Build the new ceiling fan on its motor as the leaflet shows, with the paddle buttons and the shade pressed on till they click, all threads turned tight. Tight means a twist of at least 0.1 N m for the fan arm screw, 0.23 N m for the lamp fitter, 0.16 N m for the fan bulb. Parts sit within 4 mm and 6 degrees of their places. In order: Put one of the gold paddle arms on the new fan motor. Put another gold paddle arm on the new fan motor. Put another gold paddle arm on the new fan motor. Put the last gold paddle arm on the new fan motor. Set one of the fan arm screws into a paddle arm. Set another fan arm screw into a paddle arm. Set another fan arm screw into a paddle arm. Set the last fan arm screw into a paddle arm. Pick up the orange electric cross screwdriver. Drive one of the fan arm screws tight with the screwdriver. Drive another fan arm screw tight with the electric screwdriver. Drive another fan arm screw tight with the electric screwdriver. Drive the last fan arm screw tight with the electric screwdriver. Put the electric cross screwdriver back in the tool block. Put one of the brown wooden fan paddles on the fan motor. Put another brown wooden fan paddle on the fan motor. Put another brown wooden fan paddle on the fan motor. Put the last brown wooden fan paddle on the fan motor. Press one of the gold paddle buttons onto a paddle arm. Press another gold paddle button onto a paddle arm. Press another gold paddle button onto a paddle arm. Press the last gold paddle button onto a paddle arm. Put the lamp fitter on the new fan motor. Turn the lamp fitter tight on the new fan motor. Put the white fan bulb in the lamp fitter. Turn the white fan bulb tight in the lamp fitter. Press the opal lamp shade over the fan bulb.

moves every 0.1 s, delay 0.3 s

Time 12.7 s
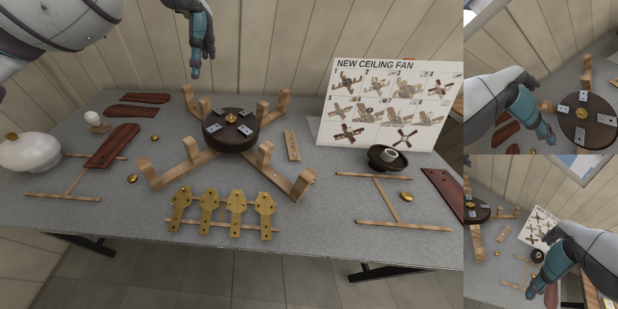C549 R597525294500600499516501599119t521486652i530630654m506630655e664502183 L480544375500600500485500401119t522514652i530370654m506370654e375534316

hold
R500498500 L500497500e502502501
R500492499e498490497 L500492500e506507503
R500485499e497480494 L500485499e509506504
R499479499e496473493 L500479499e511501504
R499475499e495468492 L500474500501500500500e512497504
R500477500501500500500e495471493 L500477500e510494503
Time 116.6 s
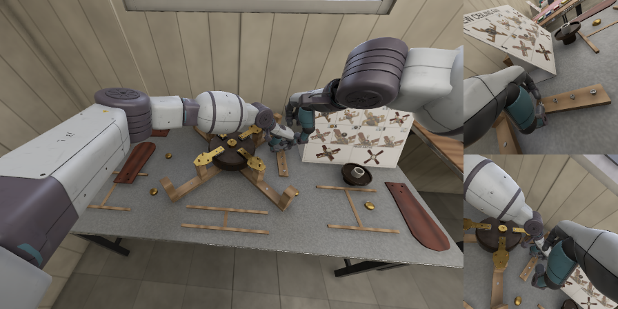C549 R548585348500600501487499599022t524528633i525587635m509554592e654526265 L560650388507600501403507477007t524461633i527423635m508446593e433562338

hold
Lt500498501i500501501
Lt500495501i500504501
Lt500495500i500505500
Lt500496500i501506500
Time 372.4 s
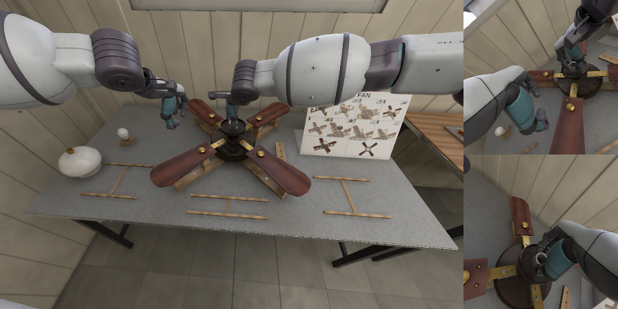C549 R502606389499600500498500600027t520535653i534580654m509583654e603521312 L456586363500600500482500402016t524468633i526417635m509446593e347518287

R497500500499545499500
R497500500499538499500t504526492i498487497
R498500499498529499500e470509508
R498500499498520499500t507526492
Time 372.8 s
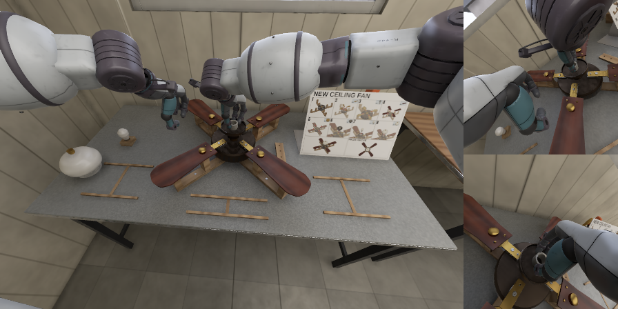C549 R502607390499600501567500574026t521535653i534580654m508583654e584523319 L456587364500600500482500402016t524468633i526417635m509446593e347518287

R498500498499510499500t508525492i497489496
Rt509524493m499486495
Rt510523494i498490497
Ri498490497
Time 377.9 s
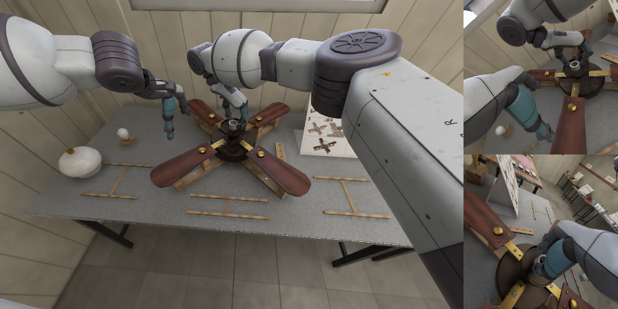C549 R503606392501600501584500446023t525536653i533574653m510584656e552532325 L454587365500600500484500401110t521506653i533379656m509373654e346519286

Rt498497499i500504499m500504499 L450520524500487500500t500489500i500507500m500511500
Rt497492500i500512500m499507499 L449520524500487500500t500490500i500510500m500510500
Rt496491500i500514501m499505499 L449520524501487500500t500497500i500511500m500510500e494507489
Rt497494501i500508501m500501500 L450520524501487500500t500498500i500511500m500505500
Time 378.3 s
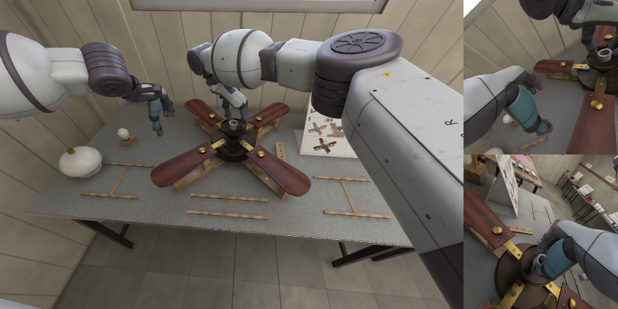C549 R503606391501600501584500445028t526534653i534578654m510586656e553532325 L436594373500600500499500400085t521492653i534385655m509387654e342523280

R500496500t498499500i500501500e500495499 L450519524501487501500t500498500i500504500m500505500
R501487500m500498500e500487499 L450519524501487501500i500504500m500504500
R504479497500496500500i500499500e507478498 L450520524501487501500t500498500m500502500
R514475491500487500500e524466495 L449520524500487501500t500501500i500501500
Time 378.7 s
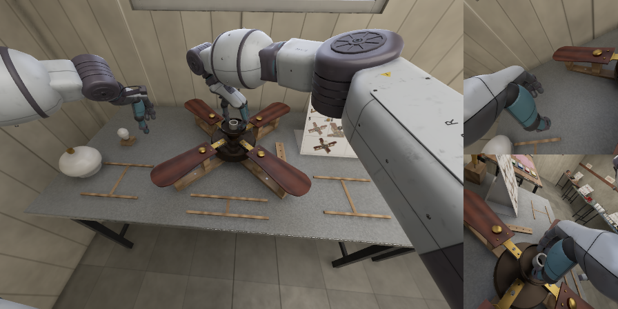C549 R503605391501600500584500446046t522525653i534591654m509592655e553532325 L414603383501600499518499402065t521484653i534398655m509399654e339527275

R524475486500478501500e540460492 L450520524500487500500t500499500i500501500m500501500
R533483482500471501500 L451519524501487500500t500492499i500504499m500505499
R537491479500468500500 L453518523501487501500t500499500i500501500m500501500
R539495478500467500500 L457517521501489501500
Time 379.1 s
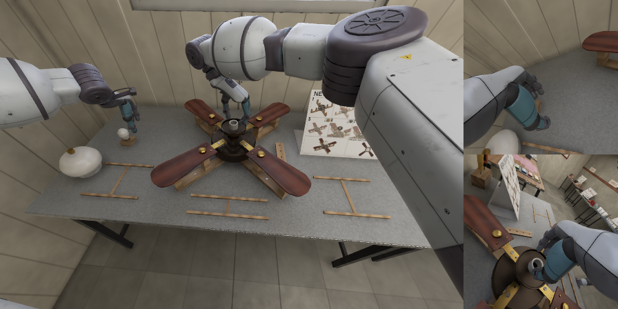C549 R505598389501600501588500453043t521526653i534590654m509590655e557523324 L392612394500600499537499407060t521482653i534402655m509402654e339529275

R538495479500466500500e559475477 L465516518501491501500
R538495478500466500500 L475512513501493501500m500499500
R538494478500466500500 L486507508501496501500
R539495477500467500500e561487465 L494503503
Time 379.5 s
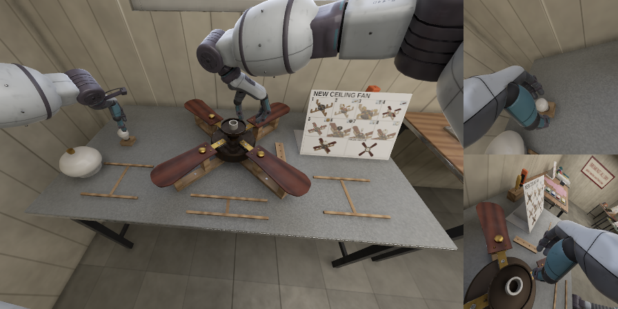C549 R520593381500600501600500497043t521526653i534590654m509590655e581510318 L371620403501600499553499415056t521480653i534403655m509404654e341531279

R539495478500467500500e561489460
R538495478500467500500e563493454
R539496478500467500500e563499449
R539495478501467500500e564504442
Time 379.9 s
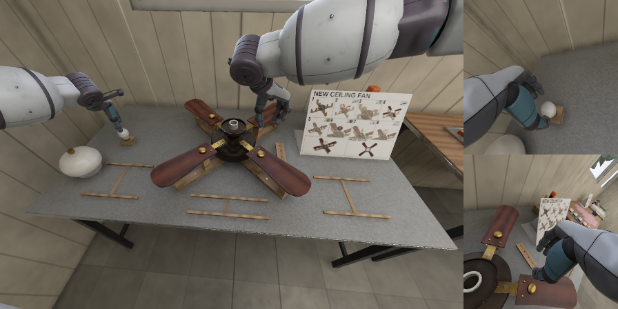C549 R537592372500600500588500547043t521526653i534590654m509590655e607502305 L363624407500600499559499419058t521481653i534403655m509403654e342532282

R540495478501466500500e562509436
R540496478500466500500e558514432
R540495479500467501500e552517429
R540496479500467501500e545519428
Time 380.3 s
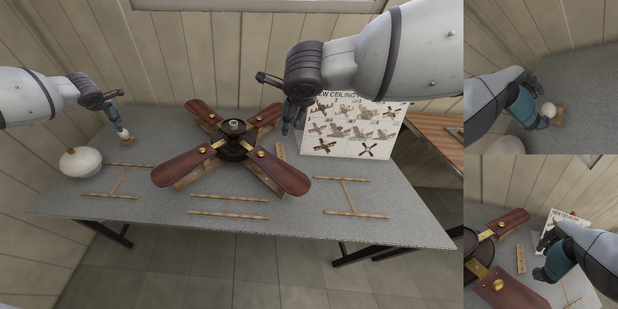C549 R553590362501600500555499584043t521526653i534590654m509590655e634501284 L363624407500600500559500419058t521481653i534403655m509403654e342532282

R540496480499468501500
R537496481499470501500
R533496484500473501500 L500501500
R526498487500479501500
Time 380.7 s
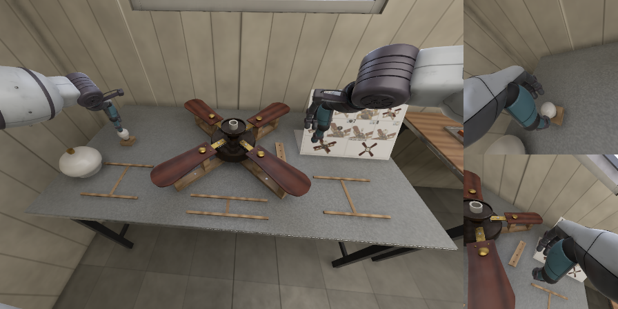C549 R569588352501600501507499600043t521526653i534590654m509590655e656507255 L363624407500600500559500419058t521481653i534403655m509403654e342532282

R518498492499486501500e509518477
R509499497499493500500
hold
R501500501
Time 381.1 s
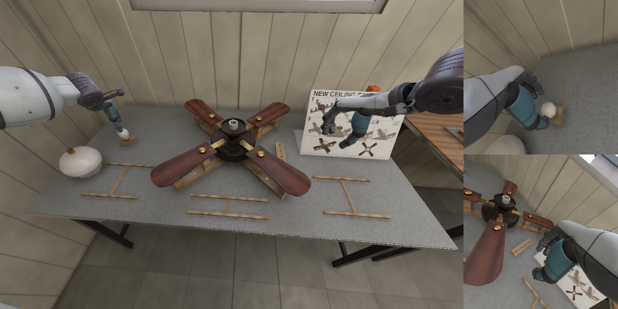C549 R583586345501600501467499594043t521526653i534590654m509590655e665516233 L363624407500600500559500419058t521481653i534403655m509403654e342532282

hold
L500502500e501498502
L499511500e502500503
L499520501e503508506
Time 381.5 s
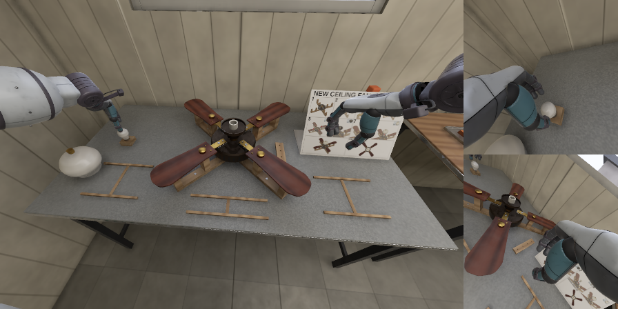C549 R585586344501600501461500592043t521526653i534590654m509590655e667519230 L364624407500600500559500419058t521481653i534403655m509403654e342532281

L499525501e503512506
L500524501
L500516501
L500511499
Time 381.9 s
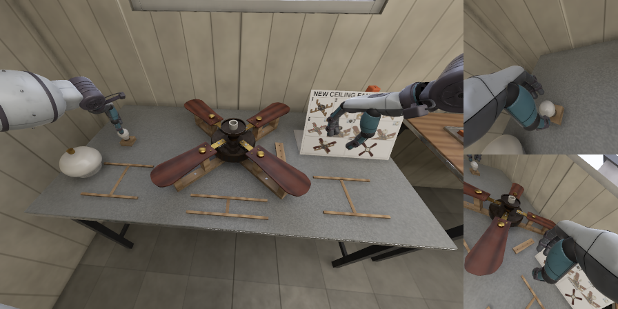C549 R585586344500600501461500592043t521526653i534590654m509590655e666519231 L363628407500600500559500419058t521481653i534403655m509403654e343533283

L500504499
hold
hold
hold
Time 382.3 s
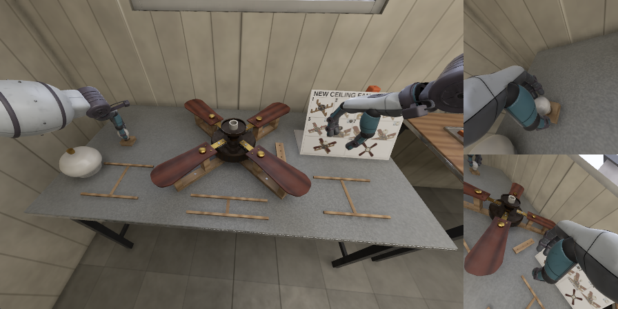C549 R585586344500600500461500592043t521526653i534590654m509590655e667519230 L363636407500600500559500419058t521481653i534403655m509403654e344536285

Lt500496500i500504500m500504500
Lt500493500i500508500m500507500
Lt500490500i500510500m500510500
Lt500489500i500510500m500510500
Lt500496500i500506500m500505500
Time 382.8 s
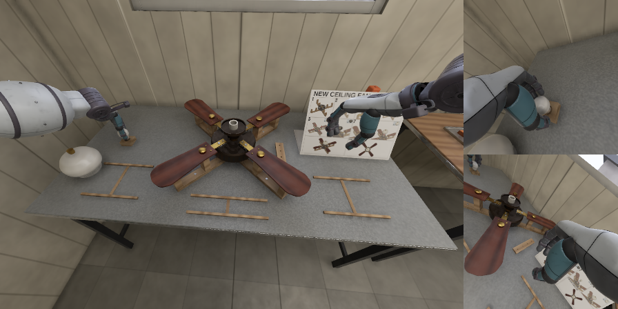C549 R585586344500600500461500592043t521526653i534590654m509590655e666519231 L363636407500600500559500419054t521479653i534405655m509405654e344536285

Lt500500499i500501500m500501500
Lt501487497i499506498m500505498
Lt502474494i498511497m499511496
Lt503468491i498515496m499514495
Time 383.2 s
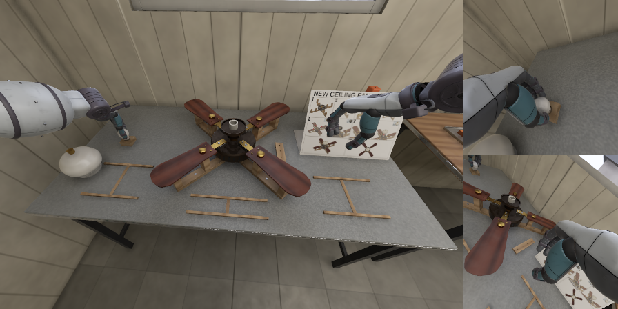C549 R585586344500600500461500592043t521526653i534590654m509590655e666519231 L363636407500600500559500419040t521473654i534414655m509413655e344536285

Lm499515495
L500495500t503469490i498517495m500517494
L500486500t503470491i498517496m500516495
L501477500t503471492i498516496
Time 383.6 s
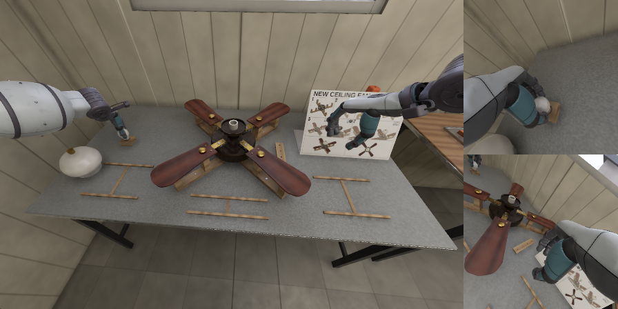C549 R585586344500600500461500592043t521526653i534590654m509590655e666519231 L363636407500600500559500419036t521470653i533414655m508413654e344536285

L504472500500499500500t503472492i498515496m500515495
L516471498500497500500t502474493m500514495
L534473495500494500500t502476494i499513497m500513496e504488506
L549475494499491500500t502477494i499512497m499512496
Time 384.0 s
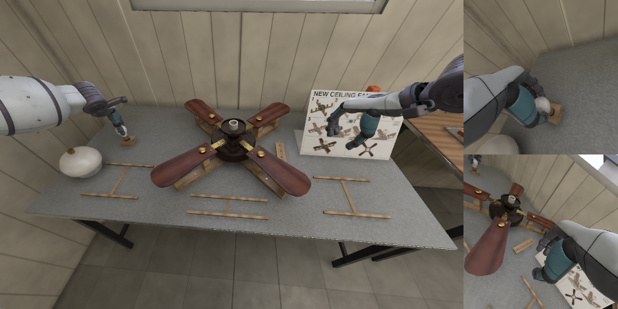C549 R585586344500600500461500592043t521526653i534590654m509590655e667519231 L363629407500600500559500419036t521470653i534415655m509414655e343535283

L557479494499490500500t502478494
L560484493499490501500t502479495i498511497m499511496e519492528
L560484493499489501500e523489531
L560483492499489500500e526488533
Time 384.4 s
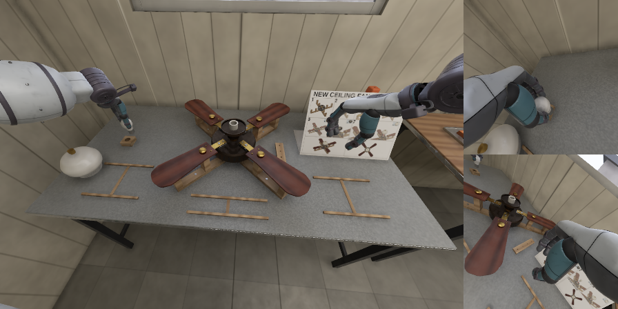C549 R585587344500600500461500592043t521526653i534590654m509590655e667519231 L379619406501600501567500426036t521471653i534415655m509414655e344532285

L561482493499489500500e528487532
L560484492499489500500t502477494m500511496e531488534
L561483493499489500500e535487534
L560485492498489501500e538490535
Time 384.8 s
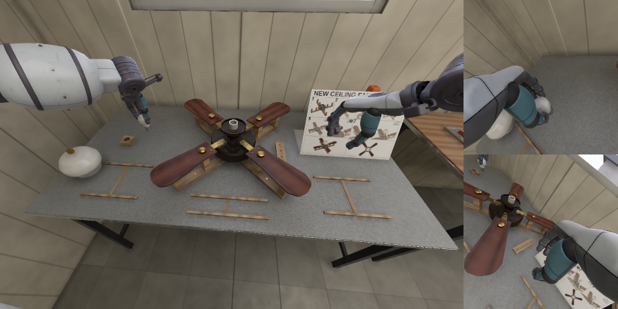C549 R585586344501600500461500592043t521526653i534590654m509590655e666518230 L404610402500600501578500437036t521471653i534415655m508414654e353527296

L561483493499490501500e541490534
L561484492499490500500e543491533
L560483492499489500500e545491531
L560484492499489500500e548492530
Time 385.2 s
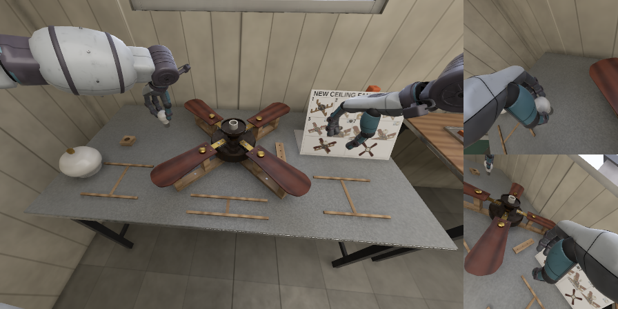C549 R585586344501600500461500592043t521526653i534590654m509590655e666519231 L429603399500600501587500451036t521471653i534415655m509414654e366522310

Re500501500 L561484493499489500500e553484528
L561484493499489500500e558472524
L561483492499489500500e563465520
L561482492499489500500e566462515
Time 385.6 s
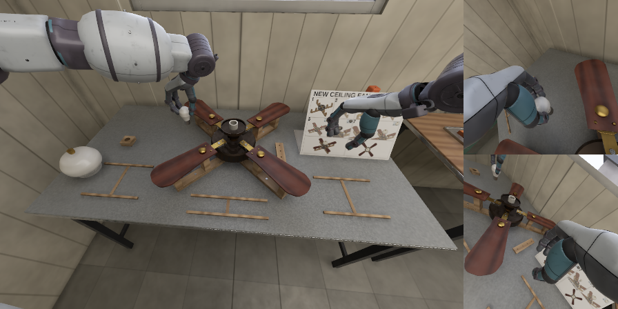C549 R585587344501600500461500592043t521526653i534590654m509590655e667519231 L455597396500600501594500465036t521471653i534415655m509414654e384519323

L560482492499489500500e567466511
L556484493500490500500e561476508
L551490494500491500500e555486506
L541494495500493500500e546486502
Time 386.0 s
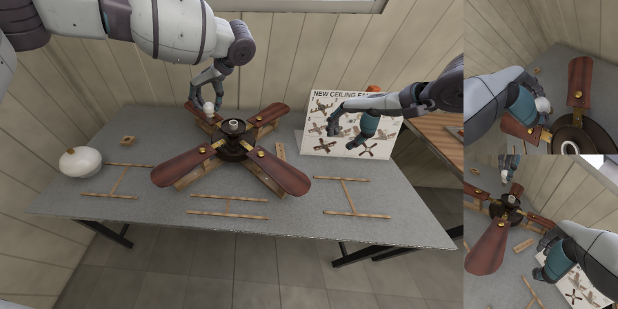C549 R585586344501600500461500592043t521526653i534590654m509590655e666519231 L481590393500600500598500481036t521471653i534415655m509414654e410505332

L528498497500495500500e535489500
L515499498
L505500499
hold
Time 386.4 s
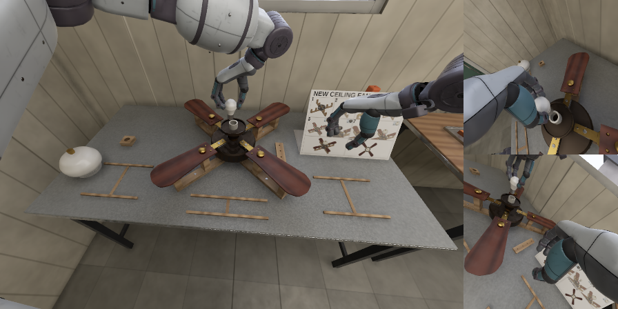C549 R585587344501600500461500592043t521526653i534590654m509590655e666519231 L500586390500600500600500493036t521471653i534415655m509414654e434497334

hold
hold
hold
L499506500499500499500
